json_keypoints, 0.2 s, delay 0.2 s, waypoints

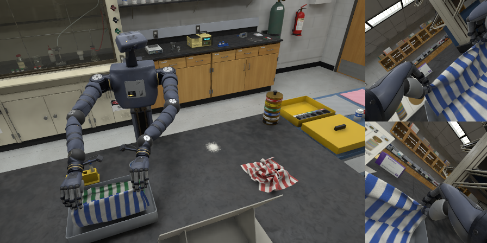R 882 -245 145, 61 2 -79, 79 4 61, 0, tips 14 38 124, 23 52 126, 4 51 127, -13 47 122, -28 49 109. L 849 -19 152, 59 -13 -80, -78 17 -60, 0, tips 14 -36 125, 18 -50 125, 5 -50 125, -13 -47 121, -28 -48 109. Base. Camera 1571 98 899, -84 12 -52, 17 98 -5
{"right": {"points": [809.4, -247.7, 240.5, 874.2, -245.1, 139.1, 890.0, -244.4, 151.2], "thumb": [13.9, 37.5, 123.9], "index": [22.6, 52.2, 125.7], "middle": [3.9, 51.1, 126.6], "ring": [-12.5, 46.7, 121.7], "little": [-28.0, 49.2, 109.4]}, "left": {"points": [778.5, -3.5, 247.7, 841.1, -17.2, 145.8, 856.7, -20.6, 157.8], "thumb": [13.7, -36.1, 124.8], "index": [18.2, -49.8, 125.2], "middle": [4.5, -49.9, 125.3], "ring": [-12.8, -46.7, 121.1], "little": [-27.9, -48.4, 109.4]}, "base": [0.0, 0.0, 0.000]}

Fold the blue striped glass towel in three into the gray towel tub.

{"right": {"points": [809.4, -247.4, 241.3, 873.8, -245.3, 139.6, 889.8, -244.6, 151.7], "thumb": [17.3, 59.2, 115.2], "index": [20.0, 40.0, 120.4], "middle": [4.6, 42.4, 122.0], "ring": [-12.5, 47.4, 121.7], "little": [-27.8, 49.4, 109.4]}, "left": {"points": [779.5, -3.4, 249.4, 840.9, -16.8, 146.7, 856.6, -20.2, 158.5], "thumb": [18.0, -60.6, 115.1], "index": [19.6, -37.9, 120.4], "middle": [4.7, -44.6, 122.6], "ring": [-12.8, -46.6, 121.2], "little": [-27.9, -49.1, 109.4]}, "base": [0.0, 0.0, -0.001]}
